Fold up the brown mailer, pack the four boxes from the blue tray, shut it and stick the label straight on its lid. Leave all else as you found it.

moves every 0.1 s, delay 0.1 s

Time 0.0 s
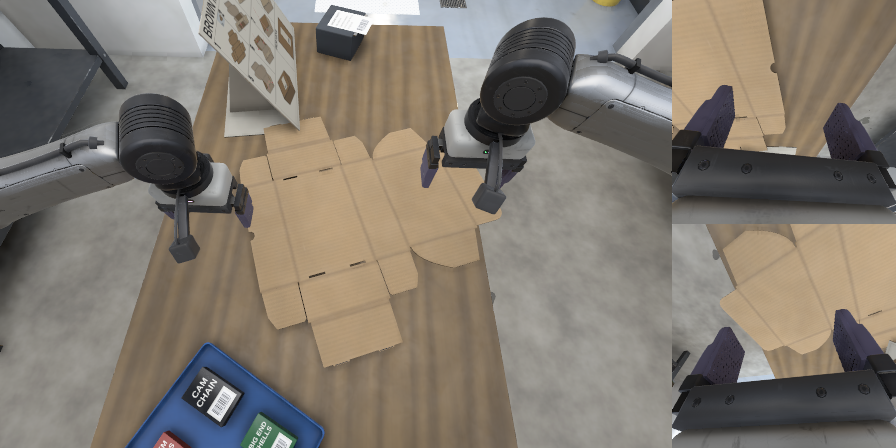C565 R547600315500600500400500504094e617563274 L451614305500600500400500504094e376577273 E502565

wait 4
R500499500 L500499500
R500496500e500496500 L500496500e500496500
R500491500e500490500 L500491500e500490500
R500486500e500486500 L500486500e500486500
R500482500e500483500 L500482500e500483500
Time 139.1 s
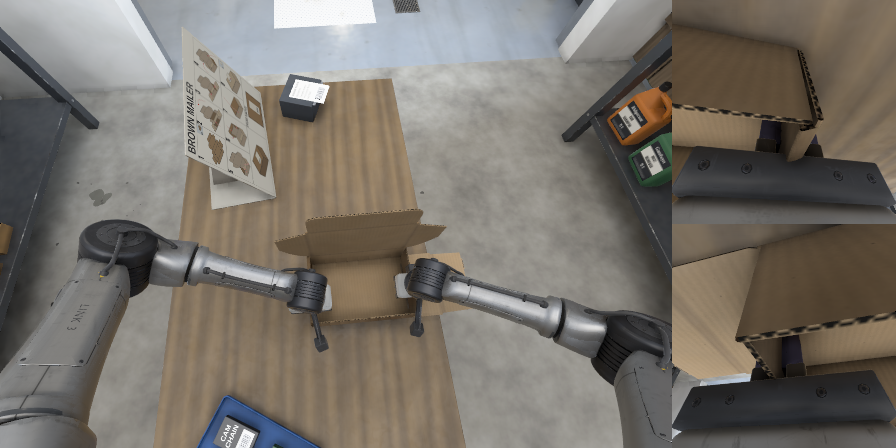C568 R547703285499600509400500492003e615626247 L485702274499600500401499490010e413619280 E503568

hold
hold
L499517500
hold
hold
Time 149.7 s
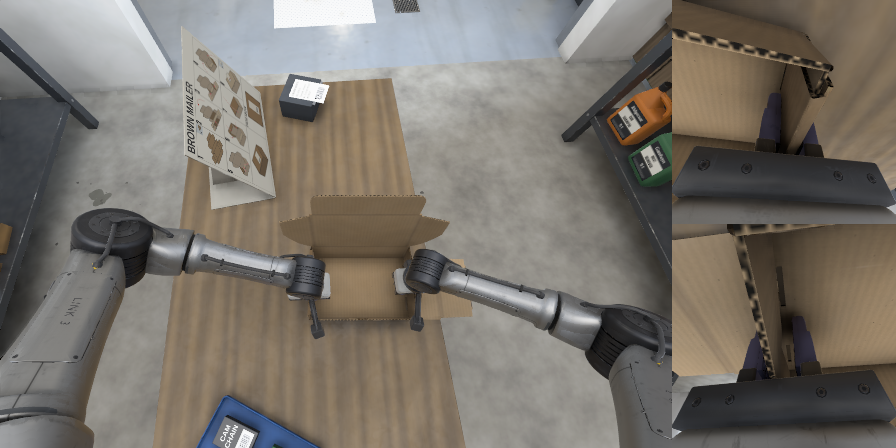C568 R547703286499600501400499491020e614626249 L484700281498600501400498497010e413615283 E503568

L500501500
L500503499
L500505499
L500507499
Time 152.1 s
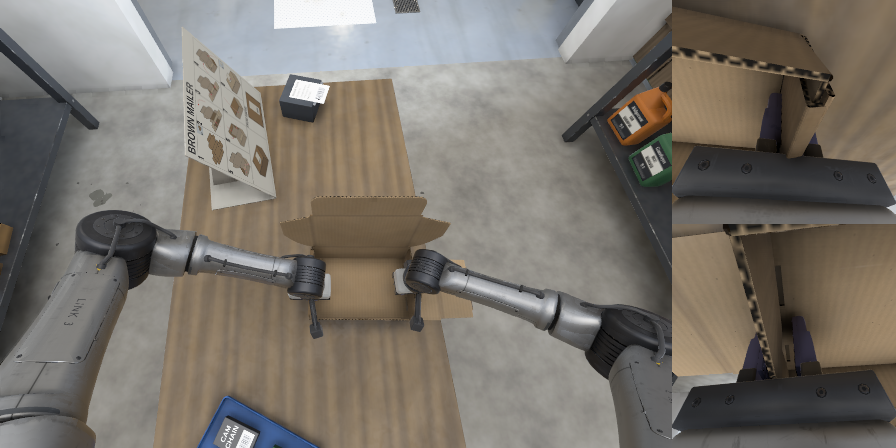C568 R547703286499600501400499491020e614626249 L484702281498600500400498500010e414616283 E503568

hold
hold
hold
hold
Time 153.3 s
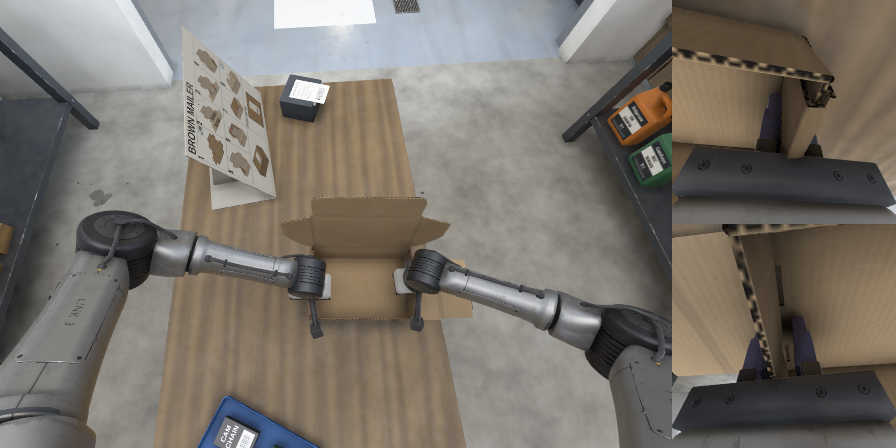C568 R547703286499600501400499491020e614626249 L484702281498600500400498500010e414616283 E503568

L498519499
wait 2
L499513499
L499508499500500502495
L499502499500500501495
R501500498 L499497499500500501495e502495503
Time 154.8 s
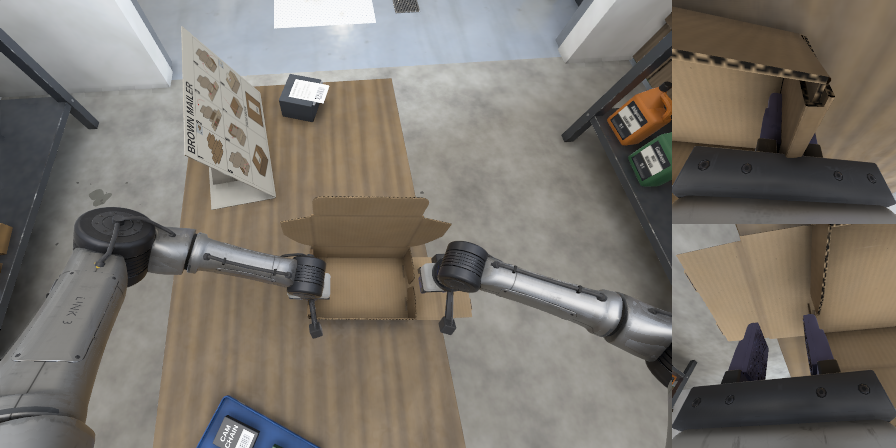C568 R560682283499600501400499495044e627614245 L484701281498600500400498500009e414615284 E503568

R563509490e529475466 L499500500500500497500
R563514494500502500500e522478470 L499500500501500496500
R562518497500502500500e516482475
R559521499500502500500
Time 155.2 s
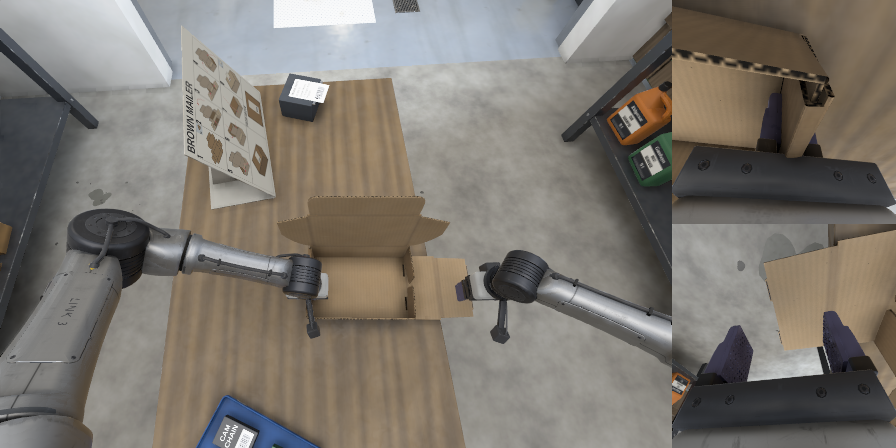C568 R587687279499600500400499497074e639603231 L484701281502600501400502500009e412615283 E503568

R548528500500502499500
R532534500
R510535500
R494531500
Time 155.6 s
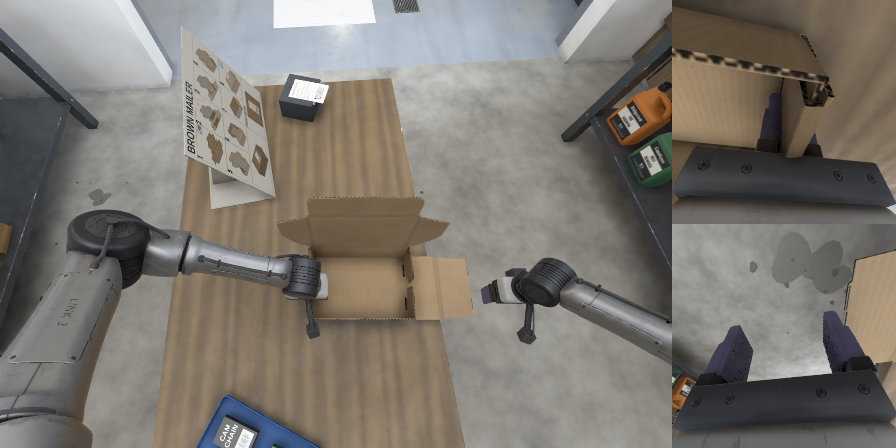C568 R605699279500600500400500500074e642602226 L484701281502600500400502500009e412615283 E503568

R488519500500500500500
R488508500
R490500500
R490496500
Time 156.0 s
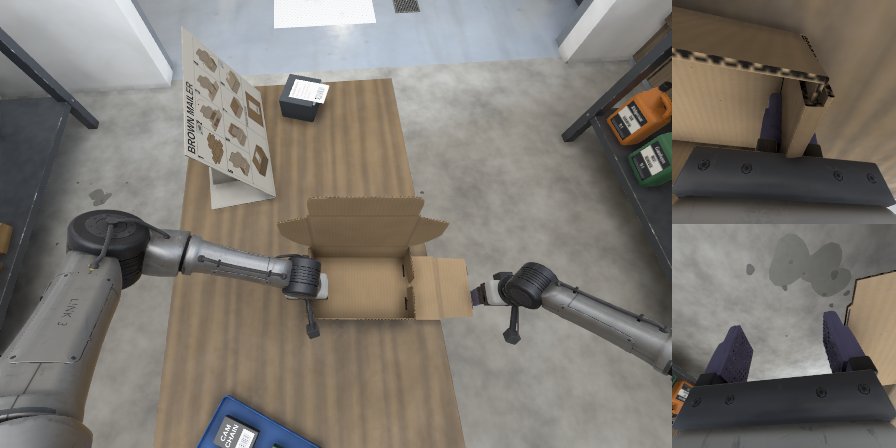C568 R601706279500600500400500500074e638608228 L484701281502600500400502500009e412615283 E503568

R491488500 L500500500500500501500
R490478501 L502500500500500502500
R487468501 L505499500500500502500
R482462501 L504499500500500502500
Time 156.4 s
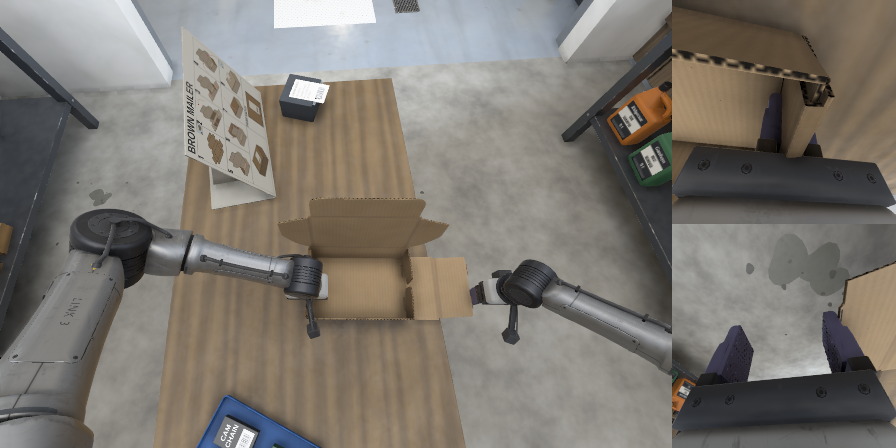C568 R598699279500600500400500499073e639606228 L483701281498600500400498500009e412615283 E503568

R476460501e505486504
R471462500
R466465500
R461468500
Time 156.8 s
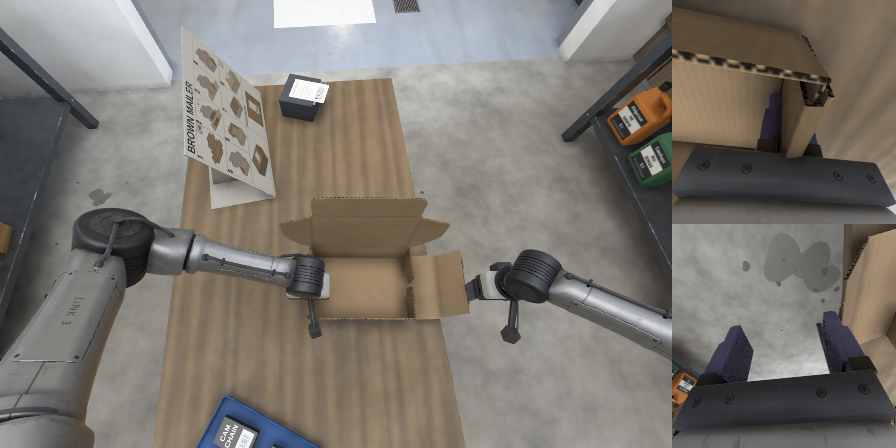C568 R588682279500600500400500499074e641600229 L484701281498600500400498500009e413615283 E503568

R456473500
R453479500
R452486501
R452492501
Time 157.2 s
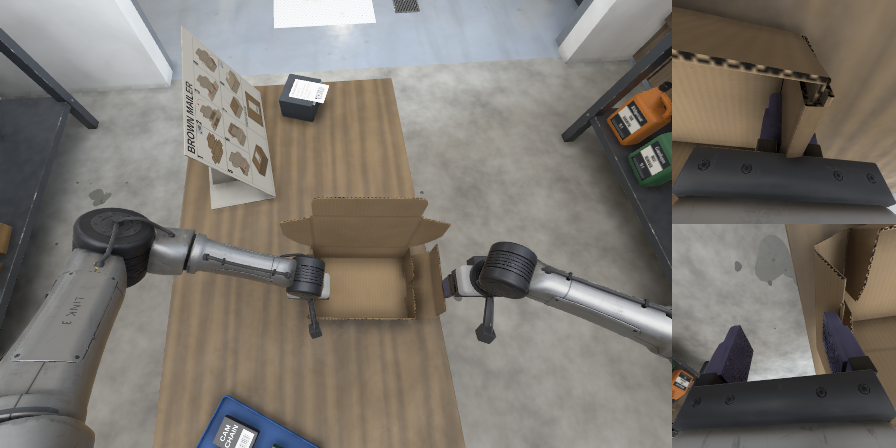C568 R569672279500600500400500499074e637603236 L484701281498600500400498500009e413615284 E503568

R457502500e475519527
R462512500
R468522500500500504500
R474528499500500508500
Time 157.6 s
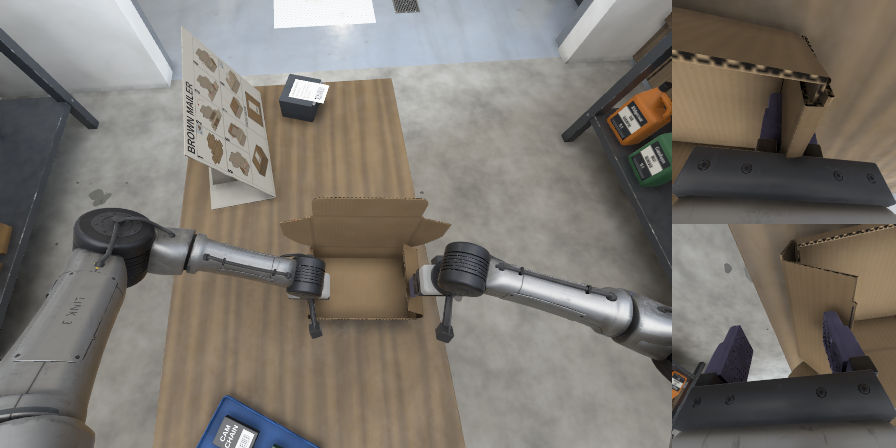C568 R552674279499600500400499500074e627612247 L484701281498600500400498500009e414615283 E503568

R482529498500500511500
R488527499500500512478
R494521500500500511500
R498515500500500508500
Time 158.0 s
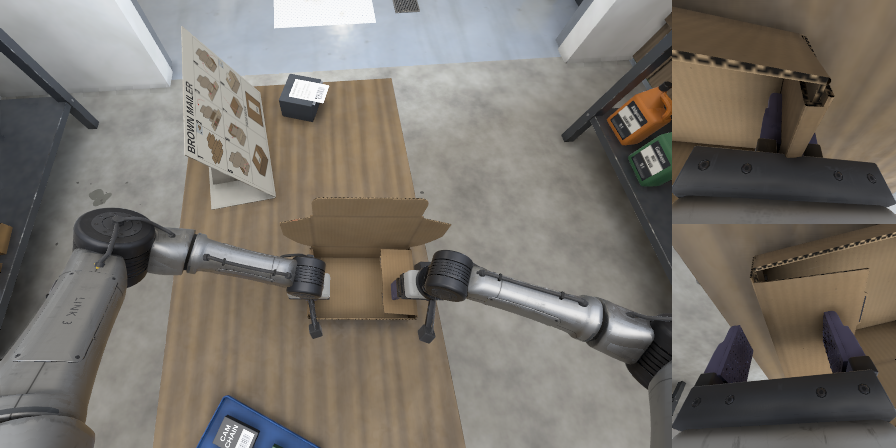C568 R544685279483599500401483500074e623619245 L484701281498600500400498500009e414615284 E503568

R500509500500500504500
R499505500
hold
hold
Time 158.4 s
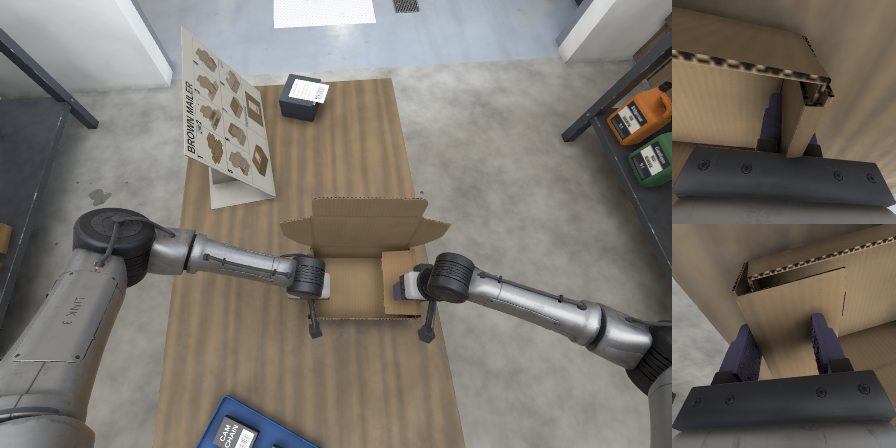C568 R543688279477597500403477500053e623620243 L484701281498600500400498500009e414615284 E503568

hold
R500507500500500496500 L500501500
R499512500500500492500 L500502500
R499515501500500489500 L500502500
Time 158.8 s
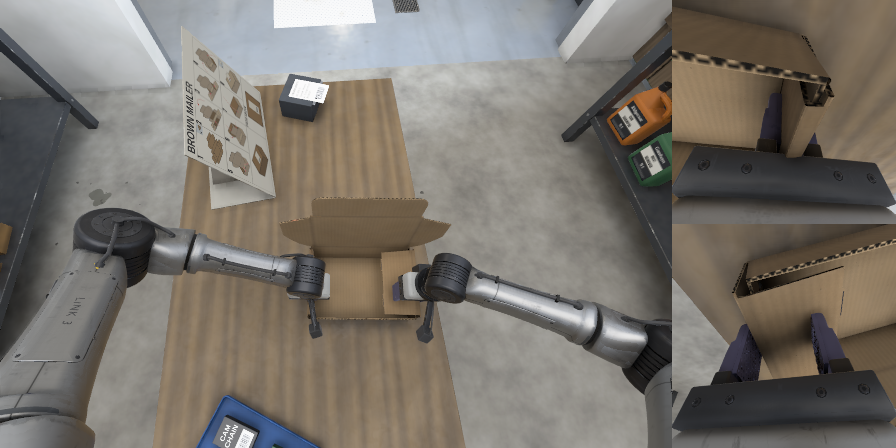C568 R543690279480598500402480500053e623621243 L484701281498600500400498500009e414615283 E503568

R501515501500500488493 L500502500
R502514502500500489500
R502513501500500490470
R504510501
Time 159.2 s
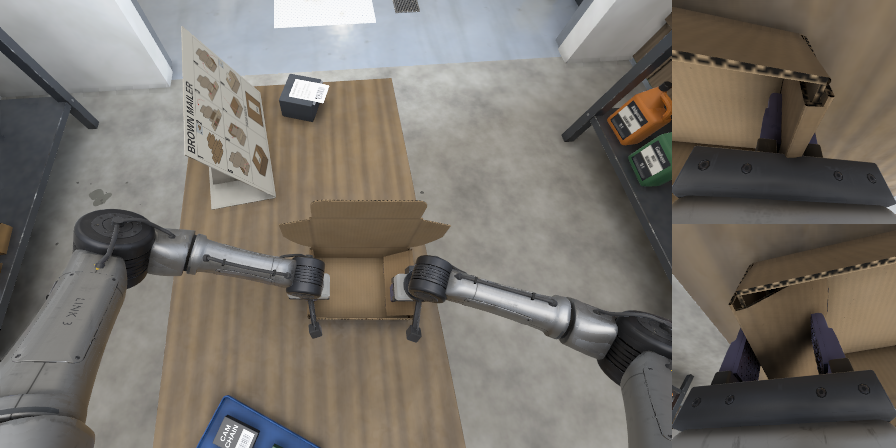C568 R543696280496600500400496500052e617625247 L484702281499600500400499500009e413616283 E503568

R506507501500500497500
R508505501
R506504501
R504505501
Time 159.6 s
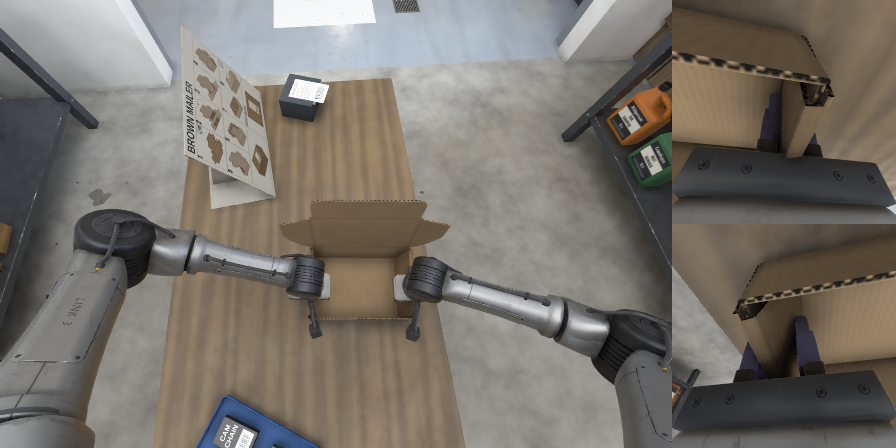C568 R545698280500600500400500500024e615626247 L484702281499600500400499500009e414616283 E503568

R505508501500500500497
R505508501500500499490
R505506500500500498484e500499502
hold
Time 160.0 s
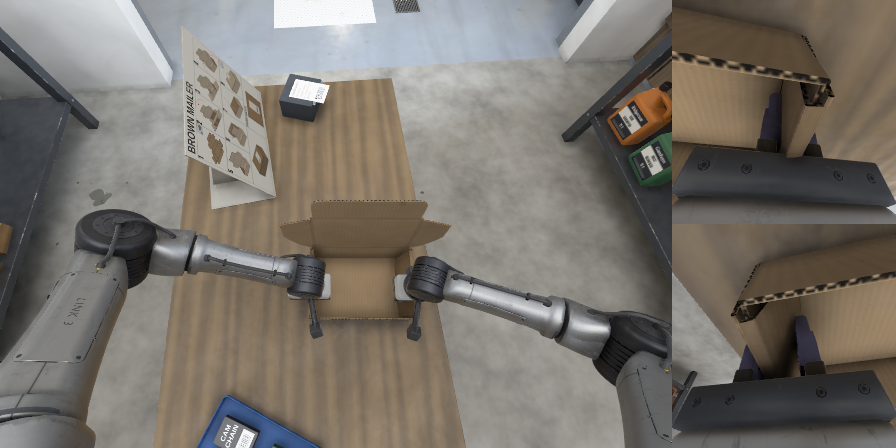C568 R545699280498600500400498499024e616626247 L484702281499600500400499500009e414616283 E503568

hold
hold
hold
hold
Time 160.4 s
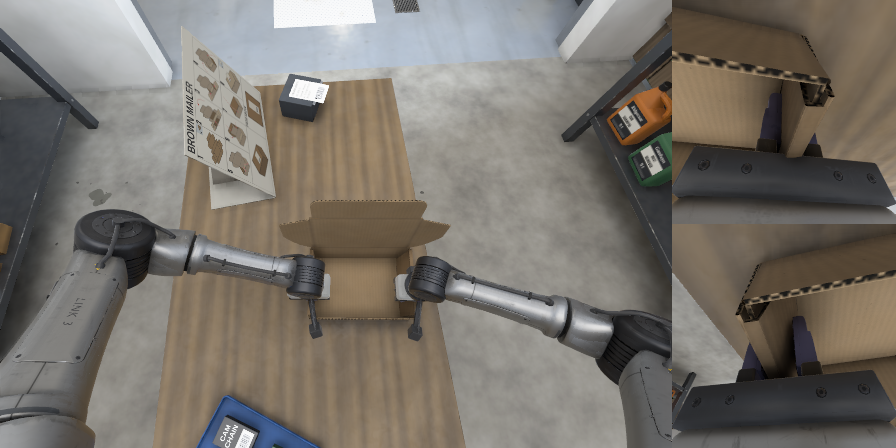C568 R546699280497600500400497499020e616625247 L484702281499600500400499500009e414616283 E503568

R504504500
hold
R504503500
hold
R504505500
R504507500
R504508500
R504510500
R504512500
R504514500
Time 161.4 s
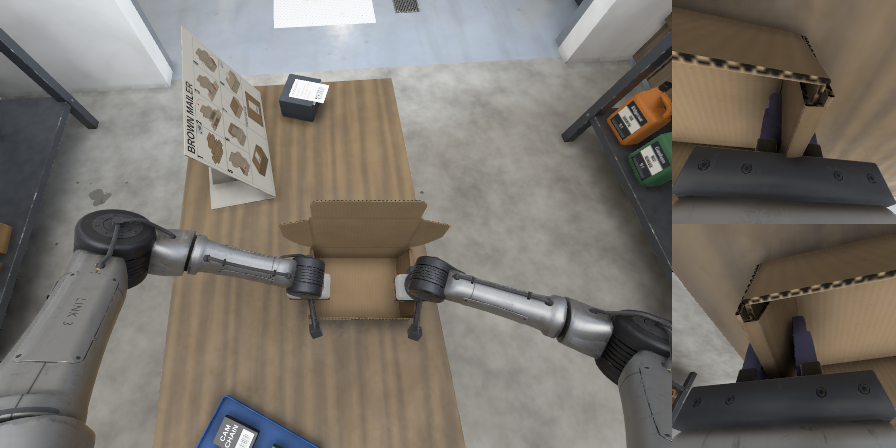C568 R546699280497600500400497499020e616625247 L484702281499600500400499500009e414616283 E503568

R504517500
R504519499
R504522499
R504524499
R504524499
R504523499
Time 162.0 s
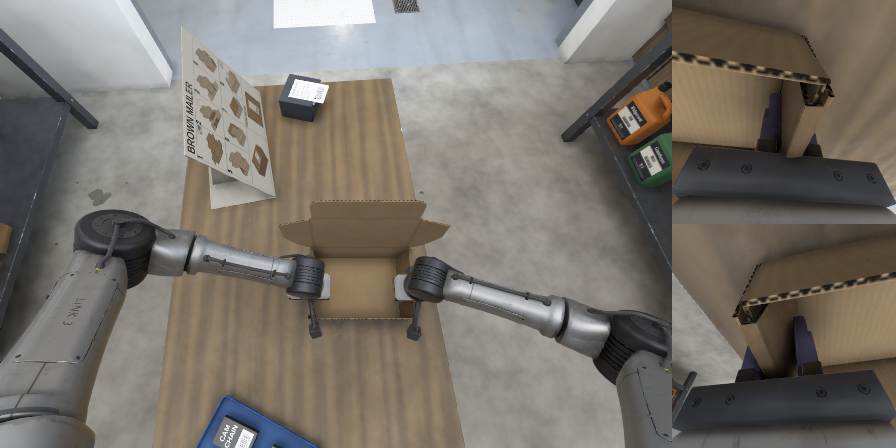C568 R546700281498600500400498500022e616626247 L484702281499600500400499500009e413616283 E503568

hold
hold
hold
R504514498
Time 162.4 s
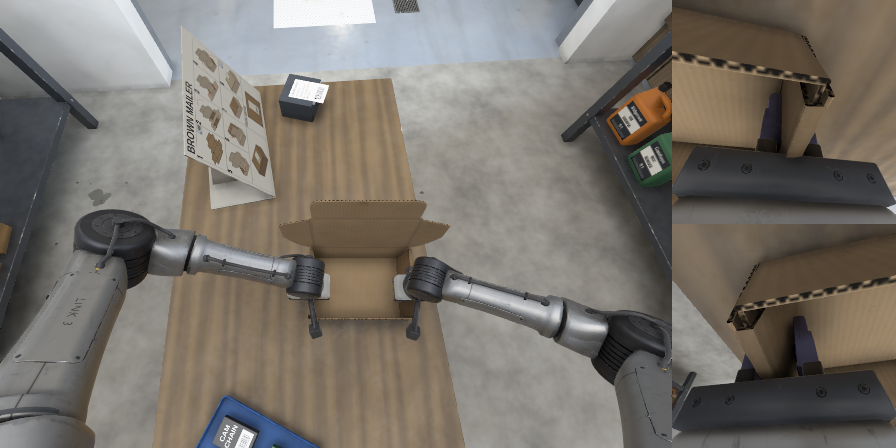C568 R546701281497600500400497499022e615626247 L484702281499600500400499500009e413616283 E503568

R504509498
R504504498
R504499498
R503497498
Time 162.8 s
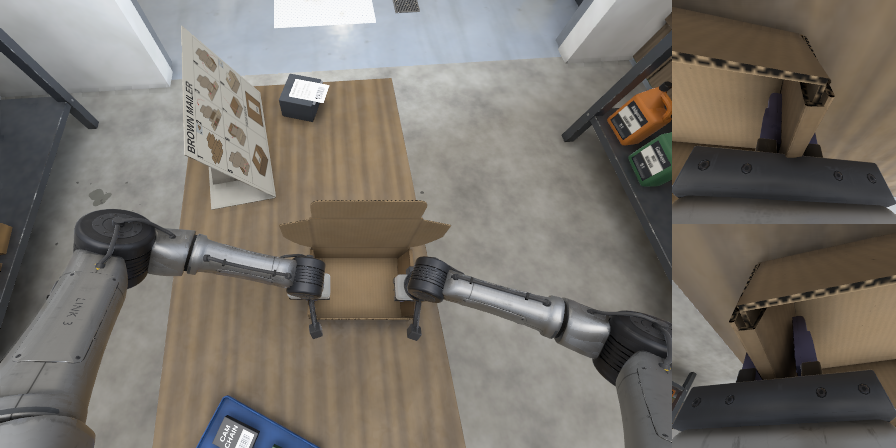C568 R546700281497600500400497500019e616626247 L484702281499600500400499500009e414616283 E503568

R500496499
R499495500
R499496500
R499498500500500500497
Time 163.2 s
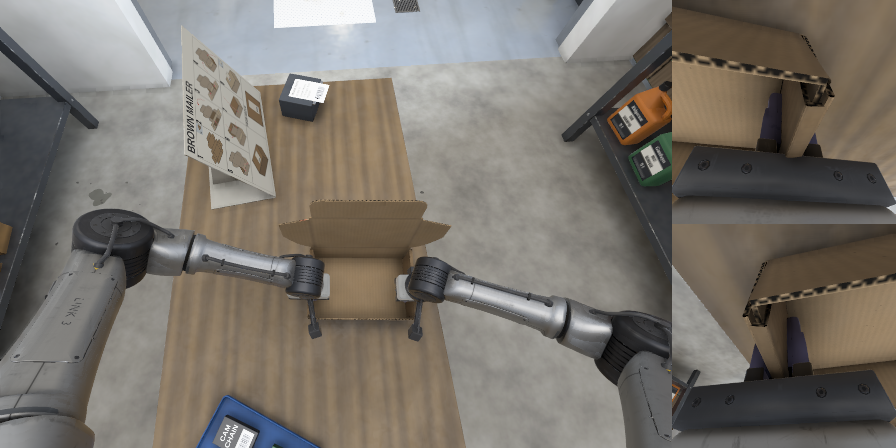C568 R547699280500600500400500500010e616625247 L484701281499600500400499500009e413615283 E503568

hold
R499501500
R499504500
R500505500
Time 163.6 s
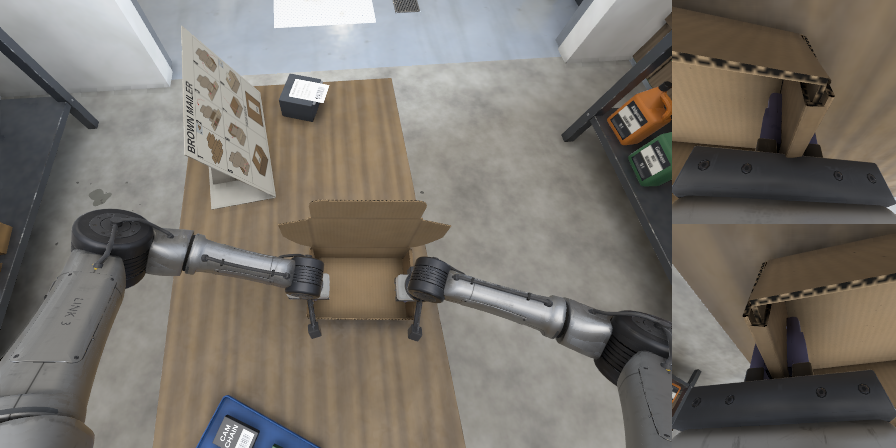C568 R547699280500600500400500500010e616625247 L484701281499600500400499500009e413615283 E503568

R500506500
R500506500
R500509500
R500511500
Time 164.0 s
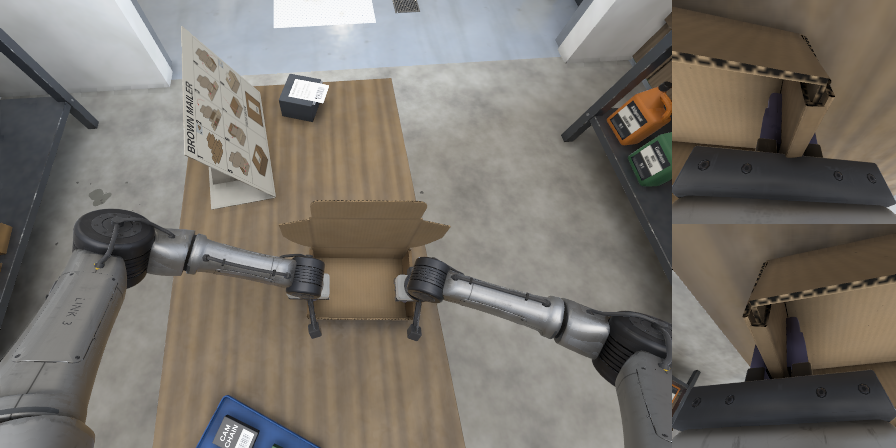C568 R547701280500600500400500500009e616626247 L484702281498600500400498500009e413615283 E503568

R500512500
R500513499
R500514499
hold
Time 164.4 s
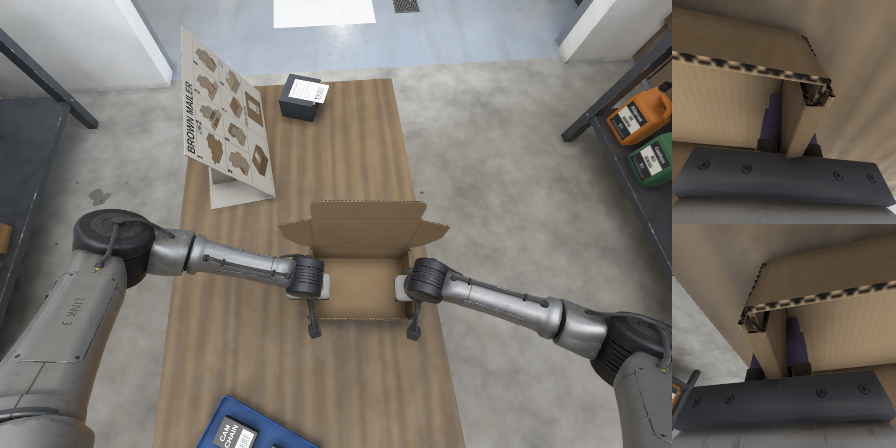C568 R547702281500600500400500500009e615626247 L484702281498600500400498500009e413616283 E503568

hold
R499500500
hold
hold
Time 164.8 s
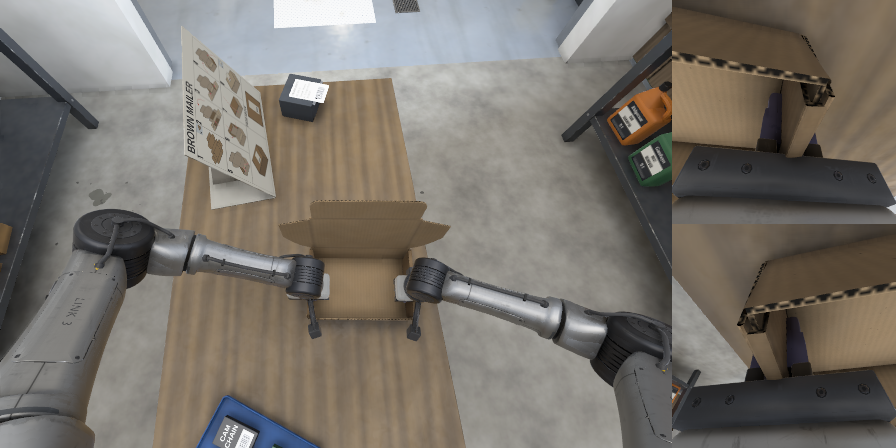C568 R547701281500600500400500500009e615626247 L484702281499600500400499500009e413615283 E503568

hold
R500500500500500500500
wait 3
R500500500500500500511
hold
hold
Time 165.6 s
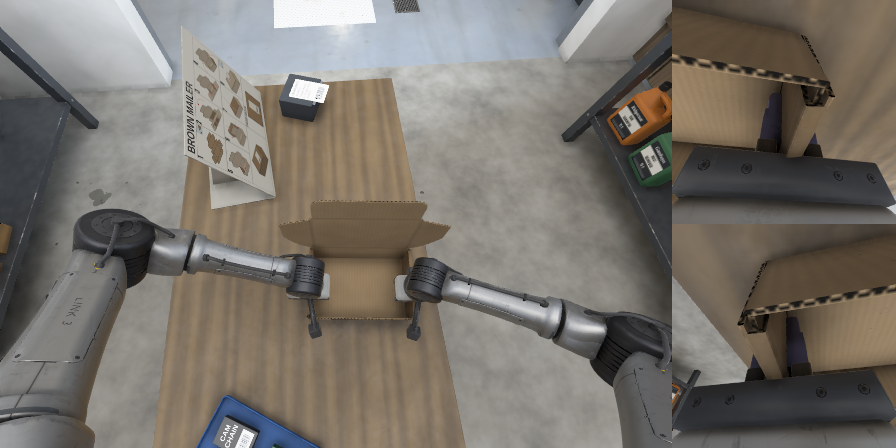C568 R547702281500600500400500500009e615626247 L484702281498600500400498500009e413615283 E503568

hold
hold
R501498499 L501500500
R501494499 L501498500
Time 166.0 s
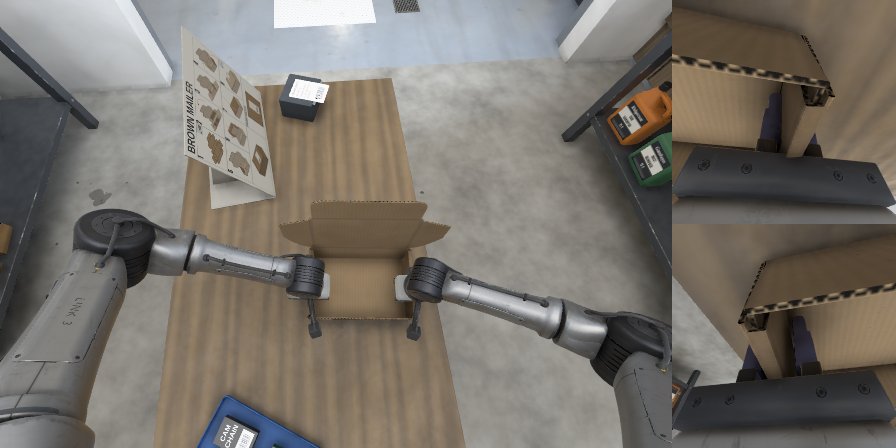C568 R547701281500600500400500500020e615626247 L484702281498600500400498500009e413615283 E503568

R500479499
R500459500
R501447501 L495499499
R501444500 L489497496
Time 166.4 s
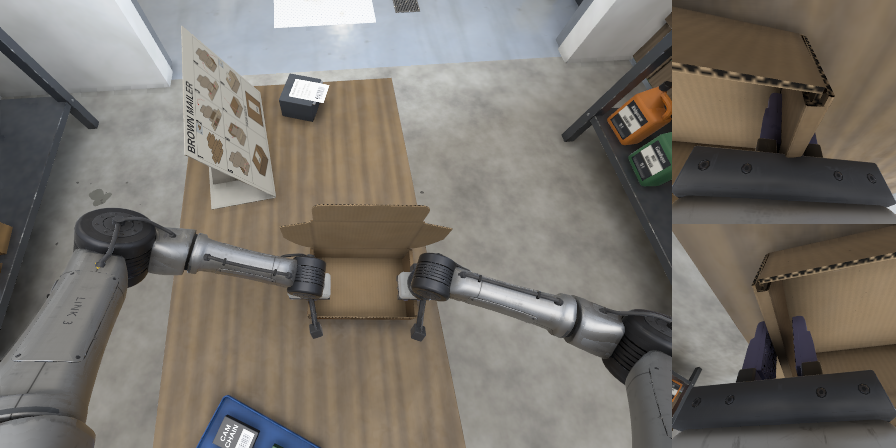C568 R547689280500600500400500500020e618623247 L484701281498600500400498500009e414615284 E503568

R501450492499504500500e513481504 L481496493500501501500
R503460482499511500500e513486497 L476497490
R507477466499522500500e515495484 L472499488500502500500
R509493450499531500500 L466500486
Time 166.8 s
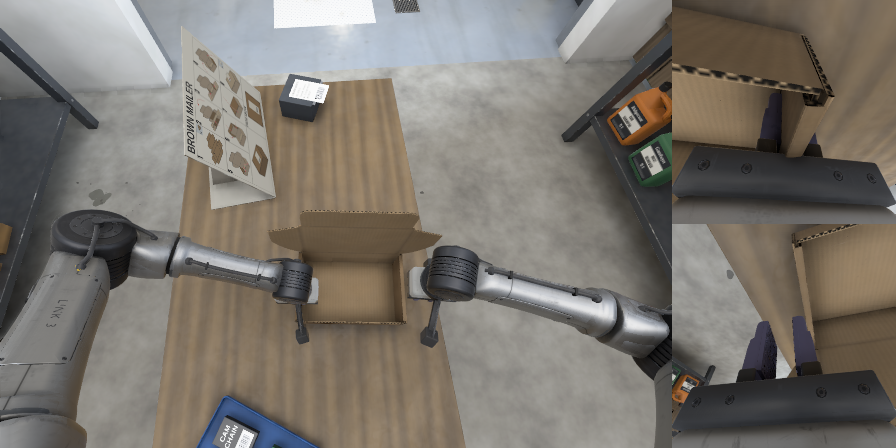C568 R548669275500600500401500511020e624616248 L476699278496600500400496501009e407614282 E503568

R509502449500532500500 L461499484500502500500
R506504461500525500500 L458499482500502500500e464488485
R504502478499515500500 L459499484500502500500
L461498486500502500500
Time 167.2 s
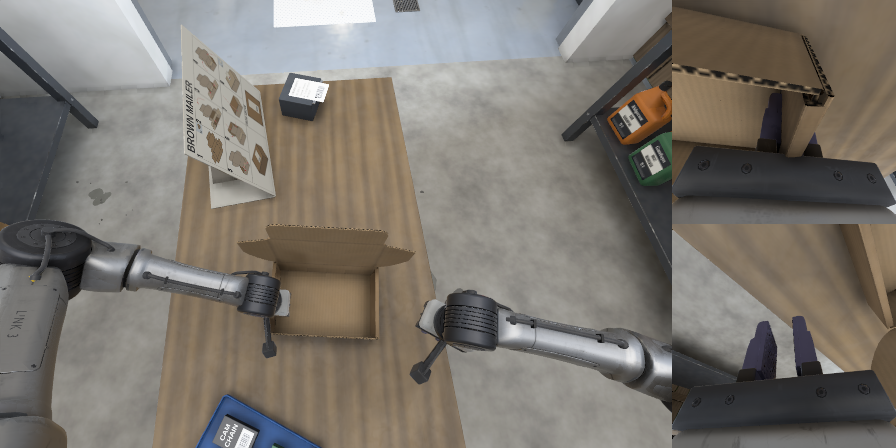C568 R551669257500600500413500550020e630617236 L459699270497600500400497504009e393610276 E503568

R501500499500501500500 L465499486
L470499488500501500500
R500501500 L476500490
L481502493500501499511e486493490
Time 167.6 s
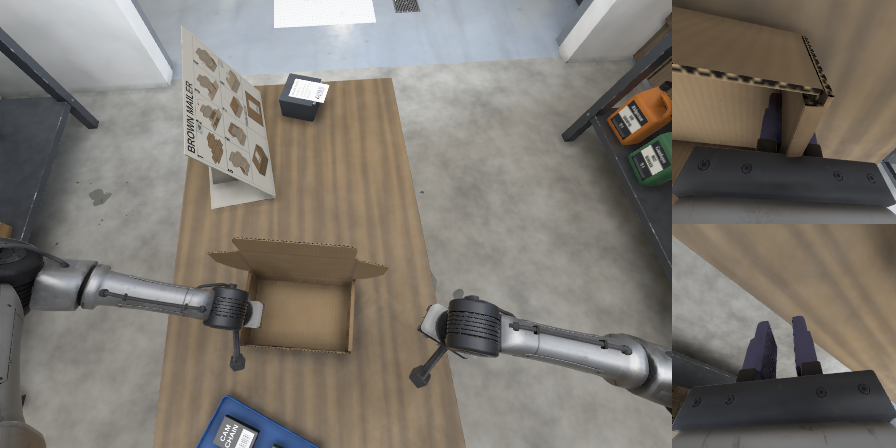C568 R552669256500600500415500552020e630617234 L445699265496600500400496506009e381606268 E503568

L488503495
hold
L500501500500500500500
L500500500
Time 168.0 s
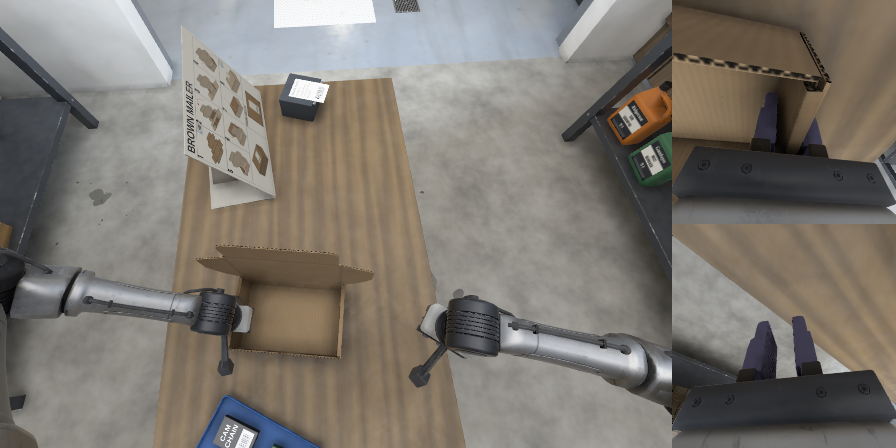C568 R552669256500600500415500552020e630617234 L441699263497600500400497507020e376604265 E503568

hold
hold
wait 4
R499500501
R498500501
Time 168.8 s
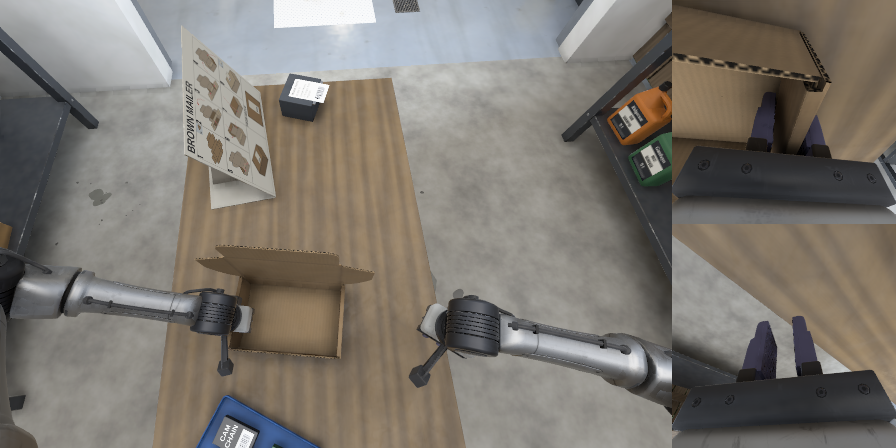C568 R552669256500600500415500552020e630617234 L440699263497600500400497507020e376604265 E503568

hold
hold
hold
L501489500
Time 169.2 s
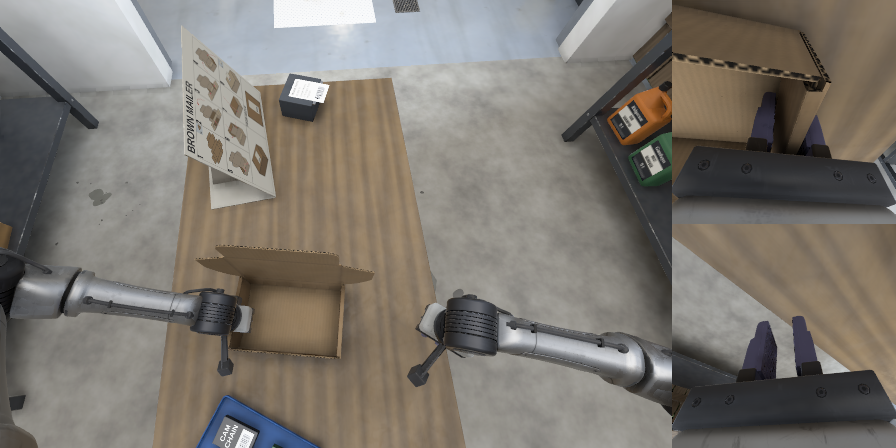C568 R551669256500600500415500552020e630618234 L440699263497600500400497507020e376604265 E503568

L501475500
L501459501
L501446500e488471500
L501439501e486465500
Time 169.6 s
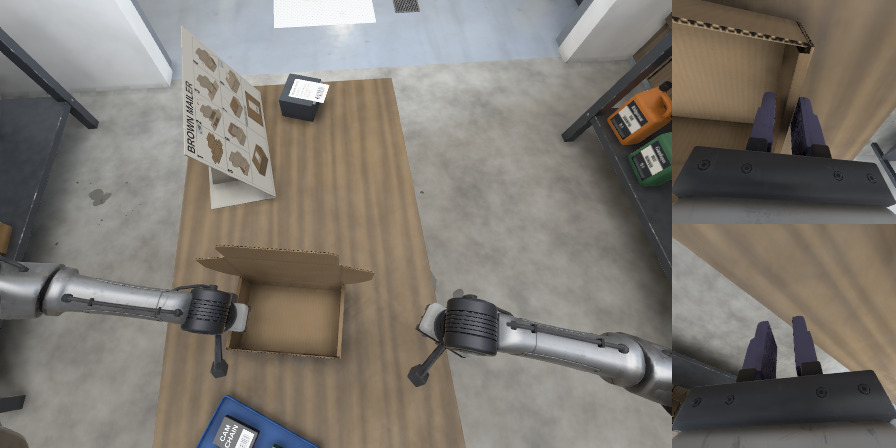C568 R551669256500600500415500552020e630618234 L441686263497600500400497507020e373599265 E503568

L500438503
L496441511499502500500
L490444522499504500500
L484446533500505501500
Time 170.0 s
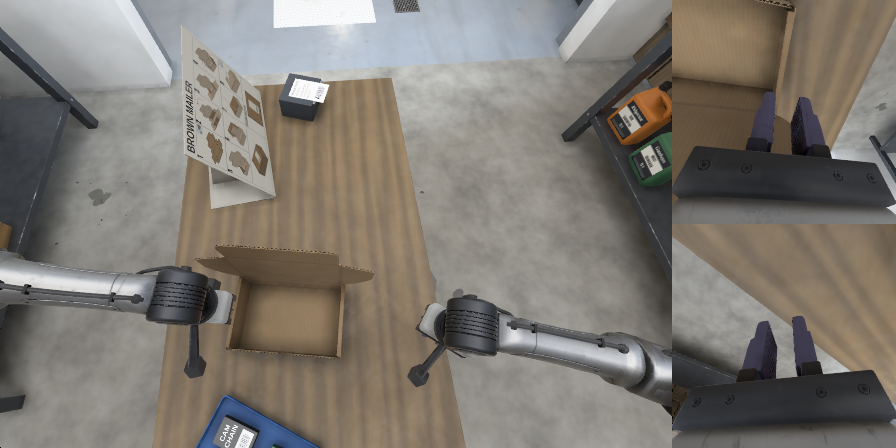C568 R551669256500600500415500552020e630618234 L440660266497600500400497509020e367584263 E503568

L481448541500506501500e486462486
L482450545500507500500
L485451548500508500500
L492454550499509500500
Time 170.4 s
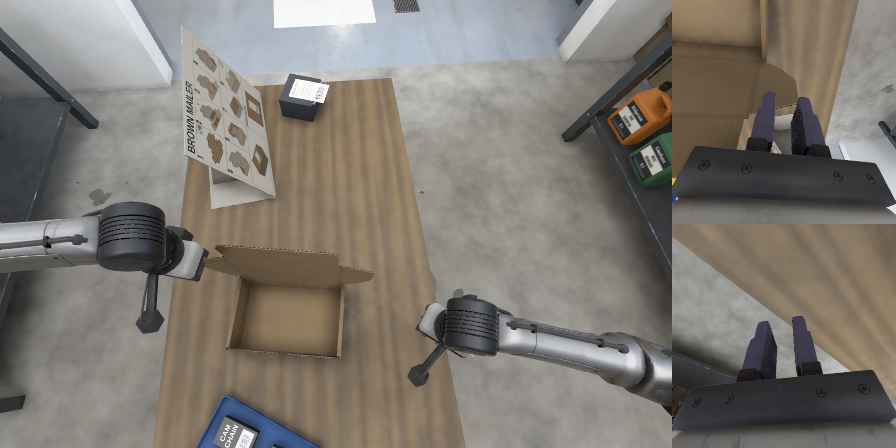C568 R551669256500600500415500552020e630618234 L432638284497600501402497519020e361569256 E503568

L500455553499509500500
L509459555500509500500
L516462556500510500500e527479532
L525469555500511501500e534480537
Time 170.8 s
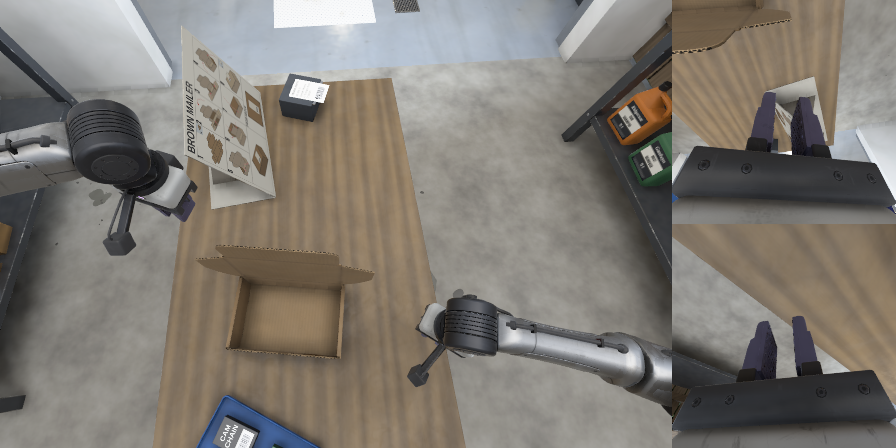C568 R551669256500600500415500552020e630618234 L433620306497600500405498532020e365561262 E503568

L533476552500511501500e541485540
L542486548500510500500e546490540
L547494542501509500500
L540499532501507500500
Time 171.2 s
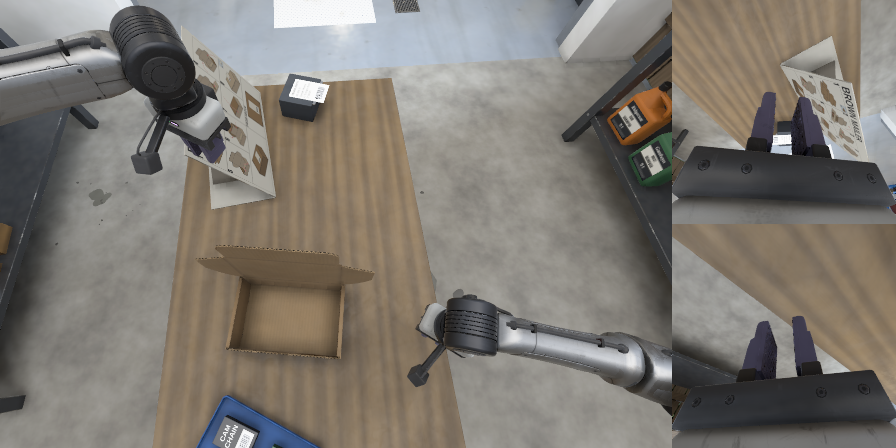C568 R551669256500600500415500552020e630618234 L448611328497600499412497547020e382554279 E503568

L529501521500505500500
L514502510
hold
L500501500
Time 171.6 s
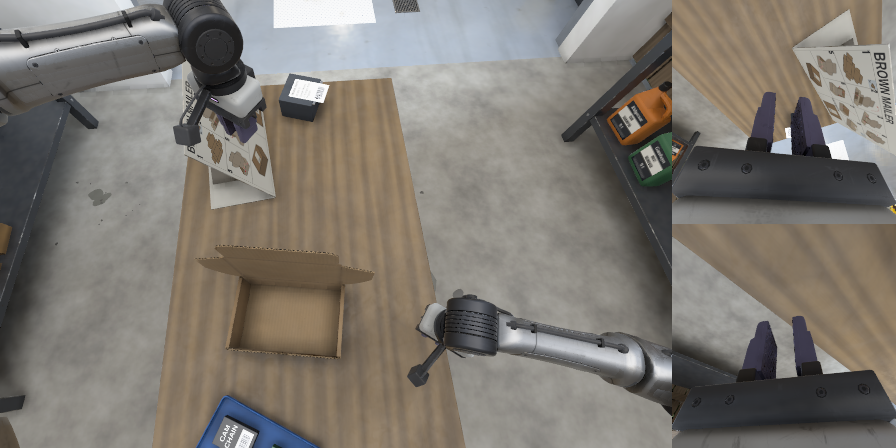C568 R551669256500600500415500552020e630618234 L459610336497600500415497552020e395554288 E503568

hold
B499500501
B494499508
B484498521
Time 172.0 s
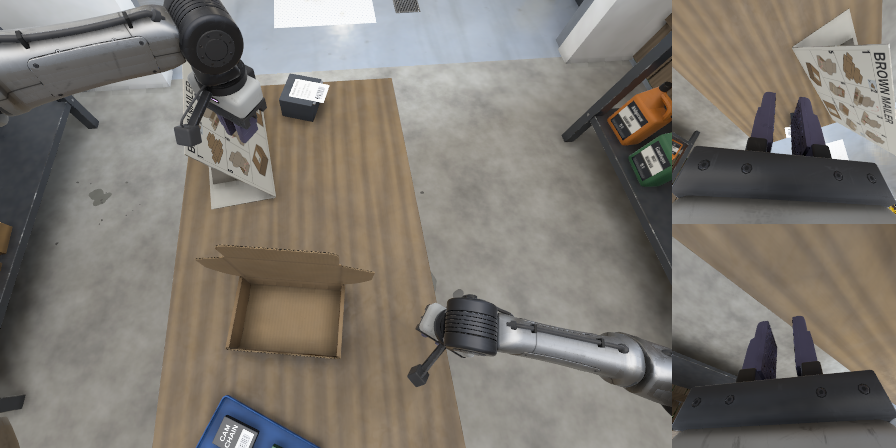C568 R551669256500600500415500552020e630618234 L459610336497600500414497552020e395554288 E503568

B472496537
B461495551
B453496561
B447498568
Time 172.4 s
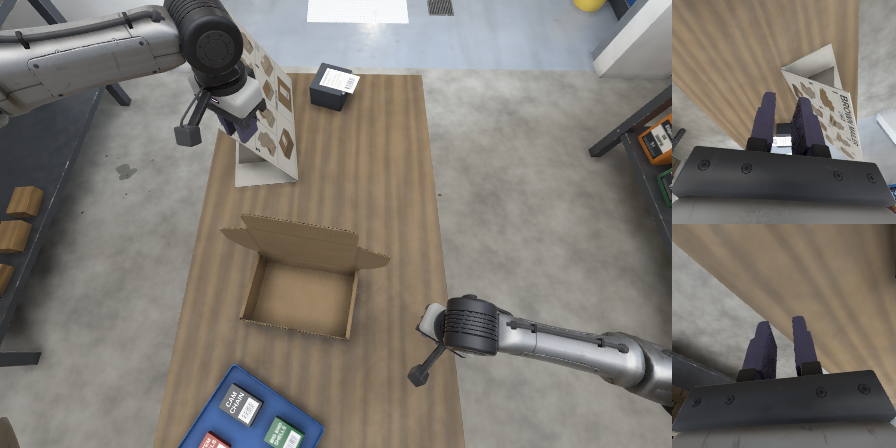C568 R551669256500600500415500552020e631618234 L459611336497600500414497552020e397554293 E503568

B444501572
B444504572
B448506568
B455508560
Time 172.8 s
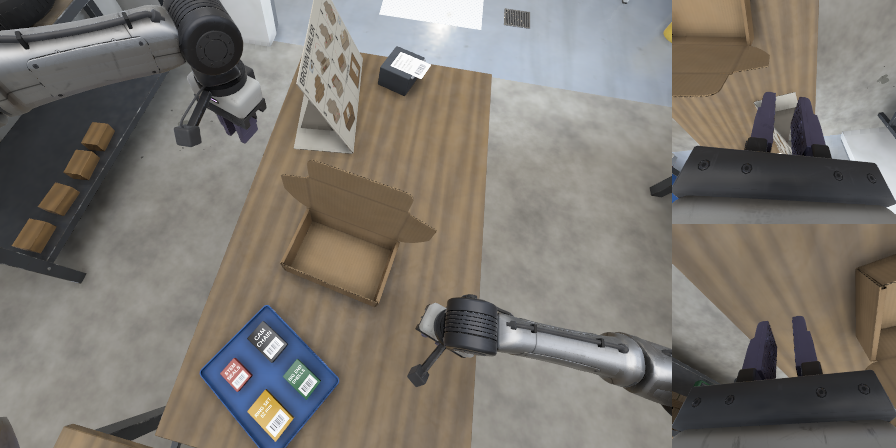C568 R551669256500600500415500552020e632618234 L458611336497600500414497552020e398554293 E503568

B464508549
B474507536
B485505522
hold
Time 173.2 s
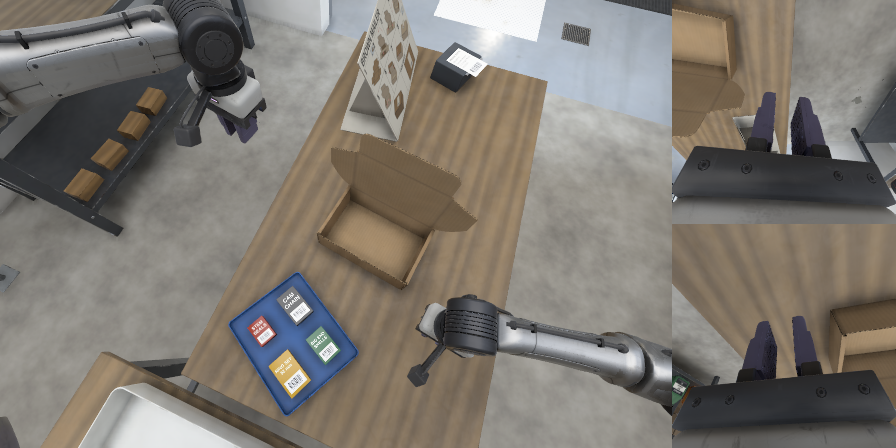C568 R551669256500600500415500552020e631618234 L458611336497600500414497552020e396554290 E503568

hold
hold
hold
hold
